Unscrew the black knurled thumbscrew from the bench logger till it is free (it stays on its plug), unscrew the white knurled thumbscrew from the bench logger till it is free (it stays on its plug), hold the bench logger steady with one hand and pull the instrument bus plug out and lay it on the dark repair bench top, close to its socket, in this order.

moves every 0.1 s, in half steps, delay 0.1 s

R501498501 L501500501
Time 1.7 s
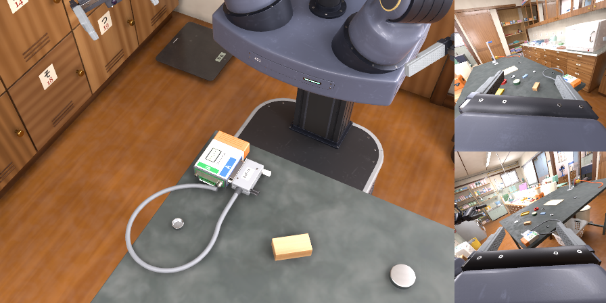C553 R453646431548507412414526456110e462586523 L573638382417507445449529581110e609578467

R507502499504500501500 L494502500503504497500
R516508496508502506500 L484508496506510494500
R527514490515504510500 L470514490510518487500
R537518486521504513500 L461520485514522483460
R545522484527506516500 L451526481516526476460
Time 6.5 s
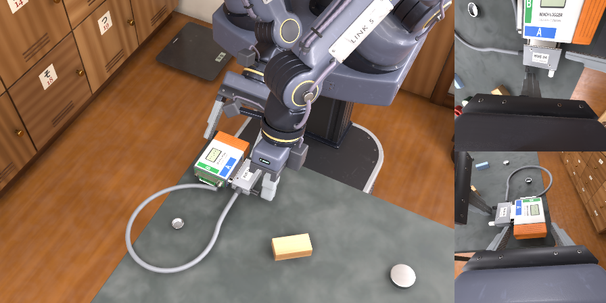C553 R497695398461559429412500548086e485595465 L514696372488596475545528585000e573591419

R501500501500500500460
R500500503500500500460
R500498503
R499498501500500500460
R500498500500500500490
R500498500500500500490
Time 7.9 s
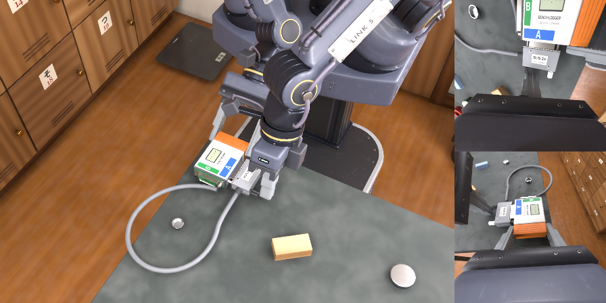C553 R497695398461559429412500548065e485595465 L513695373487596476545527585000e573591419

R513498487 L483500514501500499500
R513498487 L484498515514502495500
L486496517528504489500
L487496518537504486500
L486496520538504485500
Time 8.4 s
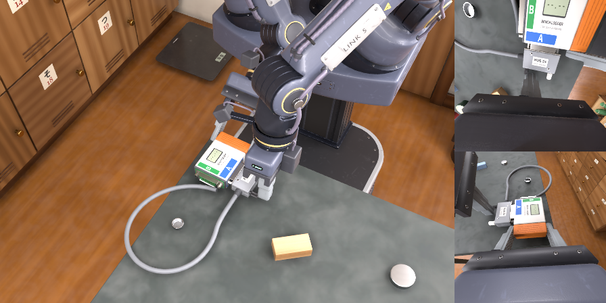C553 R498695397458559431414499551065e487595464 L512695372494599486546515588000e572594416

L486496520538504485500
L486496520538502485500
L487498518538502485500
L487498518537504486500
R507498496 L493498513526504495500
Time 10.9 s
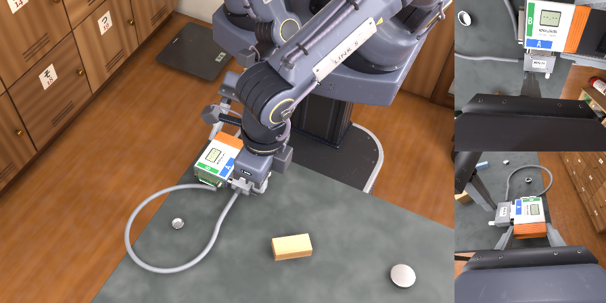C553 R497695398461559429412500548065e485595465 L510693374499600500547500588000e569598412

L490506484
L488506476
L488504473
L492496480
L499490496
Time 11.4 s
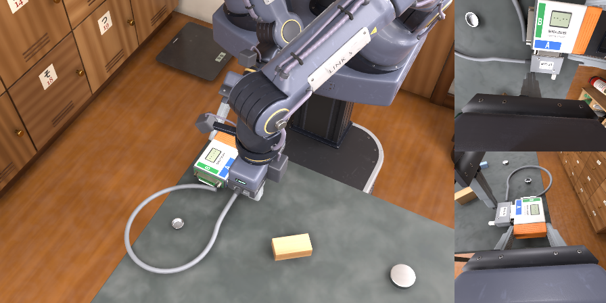C553 R497695398460559430413499548065e486595465 L508693370500600501547499588000e567600410

L510490519
L517494534
L514504528
L503510511
L494510494
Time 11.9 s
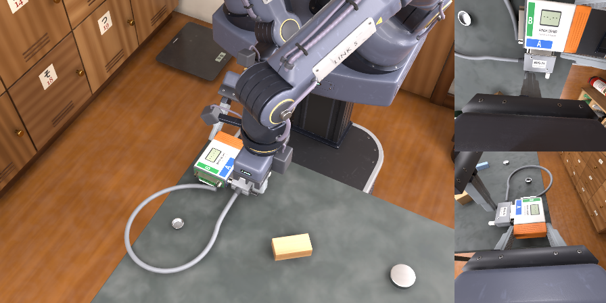C553 R497695398461559429412500548065e485595465 L510693374499600500547500588000e569598412

L490506484
L488504476
L488502473
L490496479
L493490487
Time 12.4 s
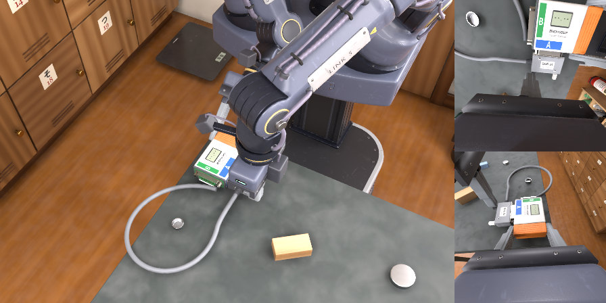C553 R497695398461559429412499548065e486595465 L508693370500600501547499588000e567600410

L496488496
hold
hold
hold
L510498504491500503500
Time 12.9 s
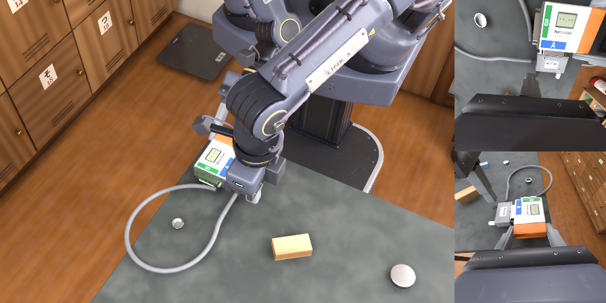C553 R497695398461559429412500548065e485595465 L507692369500600501547500588000e566601410

L518498507486500505500
L525498512480500508500
L527500510477500511500e538468525
L521506510479502510500
L513514510484500507500
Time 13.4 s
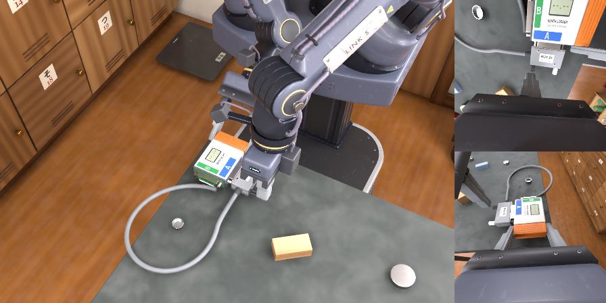C553 R497695398461559429412500548065e485595465 L512692370494599488547514587000e572594415

L503516511489500506500
L500514511493500504500
R504500499 L496508510
R507500493 L489502511499500501500
R513500487 L483498514
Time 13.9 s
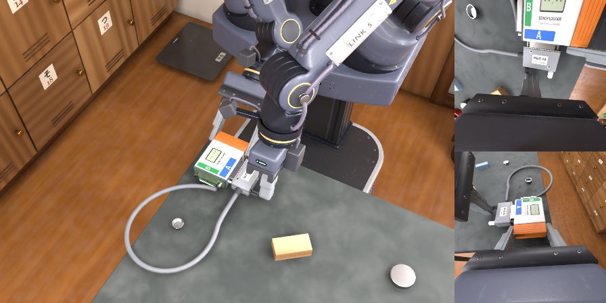C553 R498695398461559429412500548065e485595465 L513695373489597479546524585000e573592418

R516500485 L480498517
R517500483 L480498520
hold
hold
hold
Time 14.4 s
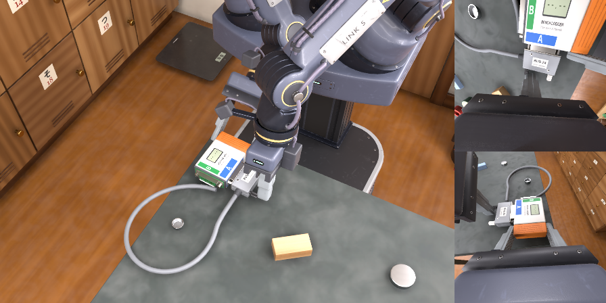C553 R498695397458558431414499551065e487595463 L512696372491597476545525586000e571592418

R516500482 L480498522506514506500
R517500480 L480498522508524506500
L478496524520520500500
L480496525534512492500
L480494528540506486500
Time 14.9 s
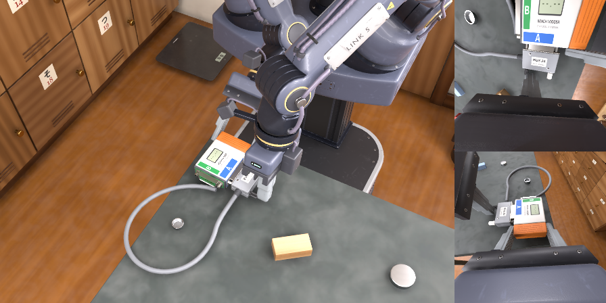C553 R498695397457559431415498552065e488595463 L512696372490598481551522583000e573593416

L481494529541504485500
R517498483 L481494529541504485500
L481494529541506485500
L481494527543504486500
L481494527543504486500
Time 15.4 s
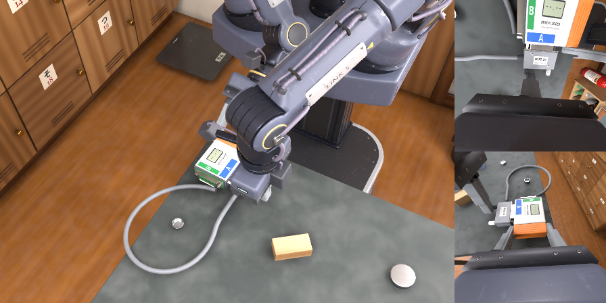C553 R498695397457559432415498552065e488595463 L512695372508599511552487584000e565603407

L481494527541504488500
R516498485 L483494528538502488500
R509498492 L490496521527498490500
R501498499 L498496516513494496500
R497498503 L506498509506492500500
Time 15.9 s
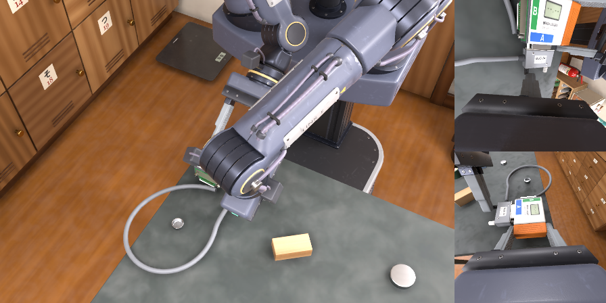C553 R498695397458559431414499551065e487595464 L512694372523590537546457578000e556618400

R497498506 L511498503501494501500
L508486500491498506500
L503472500479500512500e535452519
L494476506473500515500e539444526
L491492508472500517500
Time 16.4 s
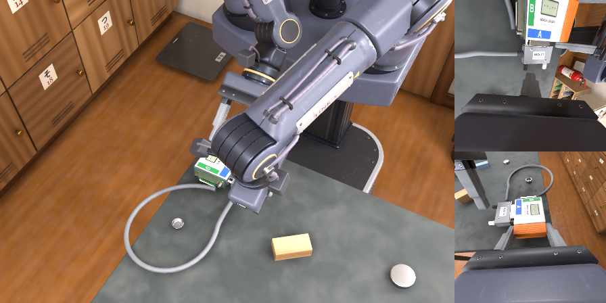C553 R497695398462559429412500547065e485595465 L514691373517594530545466583000e560612402

L489502508470500515500
L490504507470500515500
L490504507470500515500
L490504507473500515500
L491508506
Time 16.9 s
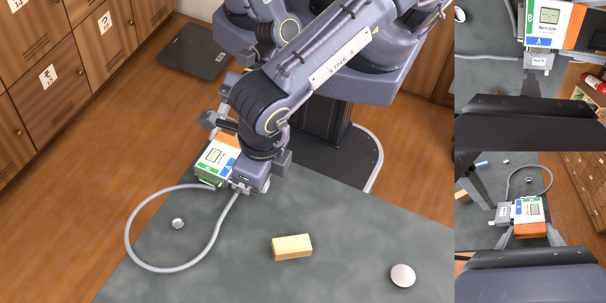C553 R497695398462559429412500548065e485595465 L511692374503600505547494588000e568600410

L497514500494500503500
L494512491
L493506484
L489506477
L489504477
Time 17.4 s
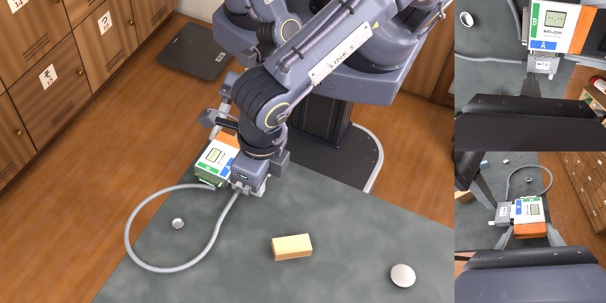C553 R497695398461559430412499548065e486595465 L509693372500600500548500588000e568599411

L495496486
L500490500
L510488521
L517494534
L514504526
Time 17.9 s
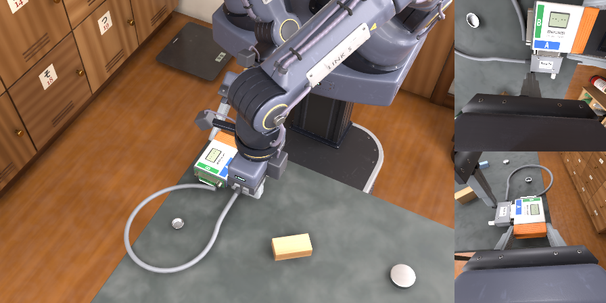C553 R497695398462559429412500548065e485595465 L508692371500600500548500588000e567599411

L504512510
L496512496
L492506486
L486506477
L488504476
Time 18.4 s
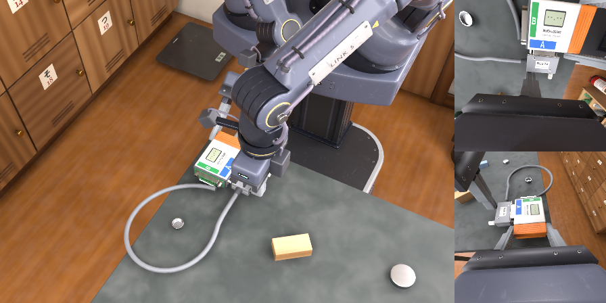C553 R497695398461559430412498548065e486595465 L510693373500600500548500588000e568598411

L492496486
L499490499
L508488520
L517494534e522482512
L514504528
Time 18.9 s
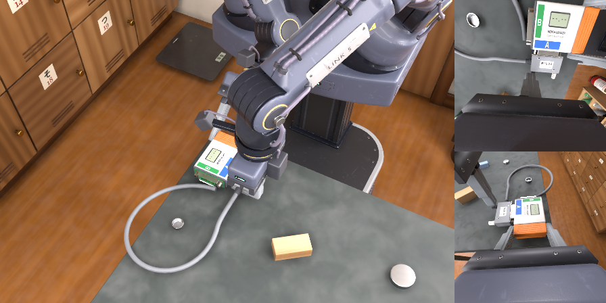C553 R497695398462559429412500548065e485595465 L509692372501600500548500588000e567599411

L504514510
L496512493
L492506483
L489506477
L488504476
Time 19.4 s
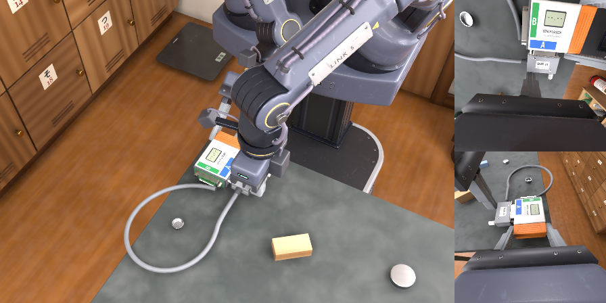C553 R497695398461559430412499548065e486595465 L509693372500600500548500588000e568599411

L490496481
L494488489
L497486497
hold
hold
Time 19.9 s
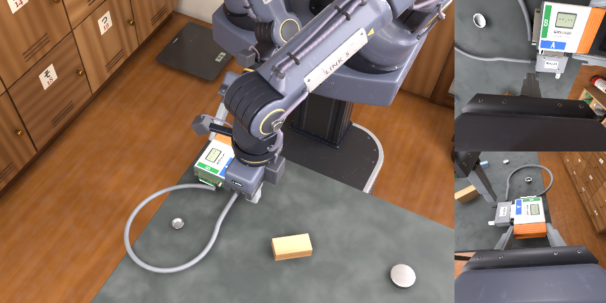C553 R497695398462559429412500548065e485595465 L507692369501600500548500588000e566601409

hold
L511500523499500501500
L521502541
L518508536
L506514511500498500500
L496510493
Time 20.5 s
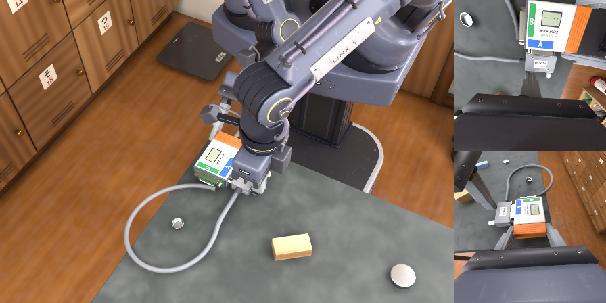C553 R497695398461559429412500548065e485595465 L510692374500600499548501588000e569597412

L490506484
L489506477
L489504477
L493498484500500500500
L499490496
